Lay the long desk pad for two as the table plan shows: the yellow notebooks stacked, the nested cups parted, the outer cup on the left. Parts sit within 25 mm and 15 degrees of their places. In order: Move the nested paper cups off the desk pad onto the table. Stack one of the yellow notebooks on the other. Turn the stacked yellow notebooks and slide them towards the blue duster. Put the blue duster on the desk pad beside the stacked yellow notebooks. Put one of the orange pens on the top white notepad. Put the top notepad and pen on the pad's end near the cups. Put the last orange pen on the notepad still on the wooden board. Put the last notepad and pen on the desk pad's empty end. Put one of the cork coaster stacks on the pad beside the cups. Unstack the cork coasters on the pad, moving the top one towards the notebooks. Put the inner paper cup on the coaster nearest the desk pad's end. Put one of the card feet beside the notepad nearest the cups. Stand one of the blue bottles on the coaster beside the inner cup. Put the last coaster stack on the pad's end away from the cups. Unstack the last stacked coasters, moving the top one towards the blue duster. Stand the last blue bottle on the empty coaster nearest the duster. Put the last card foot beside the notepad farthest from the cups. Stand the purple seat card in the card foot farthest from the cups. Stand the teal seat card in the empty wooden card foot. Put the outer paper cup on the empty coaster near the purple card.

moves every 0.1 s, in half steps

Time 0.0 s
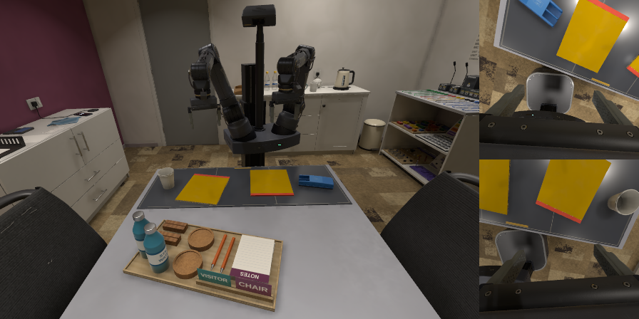C528 R457585493500600500404500472110e459514571 L547583500500600500404500472110e582518570

R500498502 L500498502
L509500504498506500500
L520500508494516499500
R503498504 L549500521496526499500
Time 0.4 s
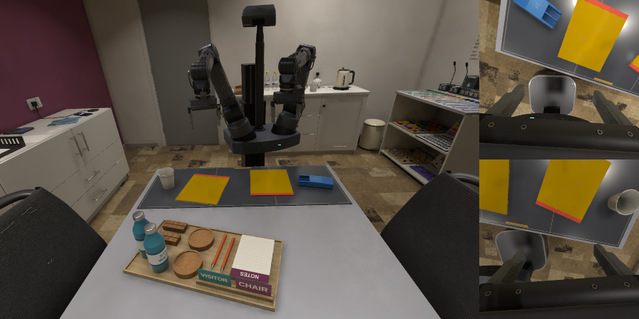C528 R457585493500600500404500472110e459514571 L550583501501600498402500480110e584517571

L582502535500530500500
L600506542502528502500
L602508543502526502500
L584508537502522500500
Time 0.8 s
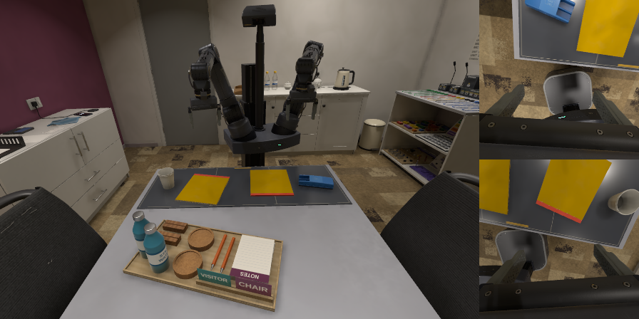C528 R458585493500600500404500472110e459514571 L570584509499600499400499501110e596514581

L563506531502516500500
L534504518502510500500
hold
hold
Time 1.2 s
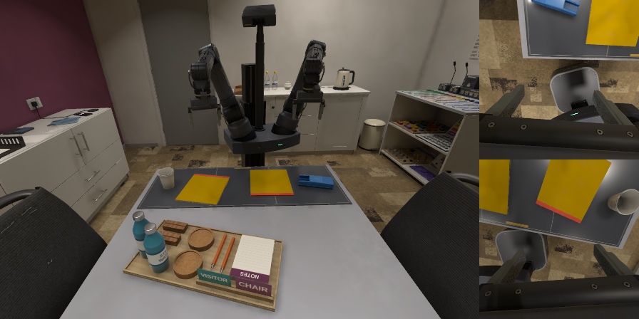C528 R458585493500600500404500472110e459514571 L577585512500600500400500507110e600514585

L500498502
hold
hold
L503496504
hold
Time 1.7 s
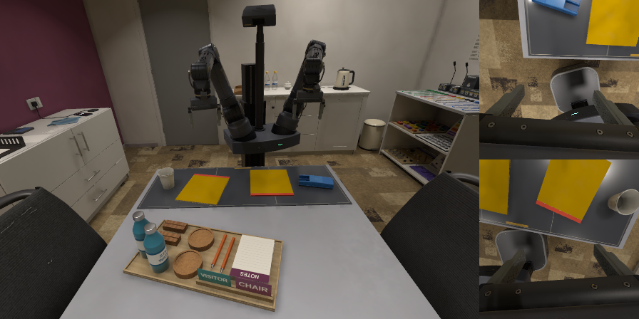C528 R458585493500600500404500472110e459514571 L577585512500600500400500507110e600513586

L501498504
hold
hold
E503501
E522509
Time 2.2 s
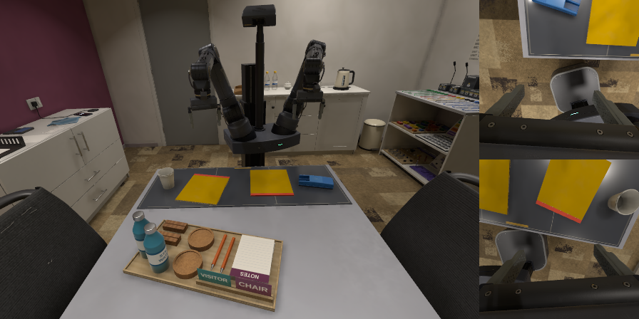C528 R458585493500600500404500472110e459514571 L577585512500600500400500507110e600513586

E551523
E580535
E592541
E582536
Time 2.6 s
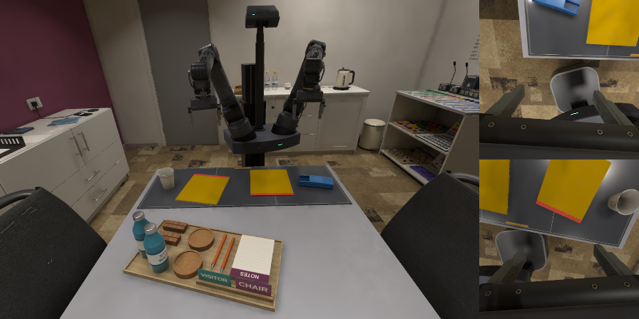C528 R458585493500600500404500472110e459514571 L577585512500600500400500507110e600513586

E554524
hold
hold
hold
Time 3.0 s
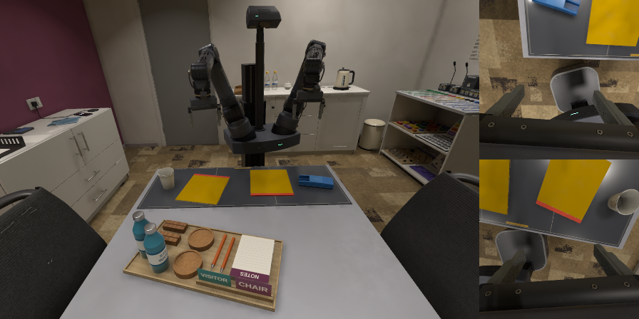C528 R458585493500600500404500472110e459514571 L577585512500600500400500507110e600513586

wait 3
L501498502
R501492502e500494500 L501492502e500494500
R501480502e500484500 L501482502e500482500
R499468502e500470500 L501470502e498470499
